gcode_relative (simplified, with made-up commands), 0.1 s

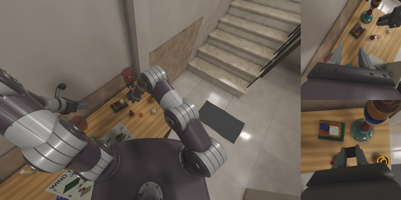R 513 121 124, 37 29 -88, 77 -63 11, 30. L 361 388 306, 50 -21 -84, -39 -92 -1, 48. Base. Camera 11 1 892, 53 -2 -85, -3 -100 0

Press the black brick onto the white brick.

T1 G91 G1 X2.4 Y8.2 Z1.1 A-0.2 B0.0 C-0.4 S17.4
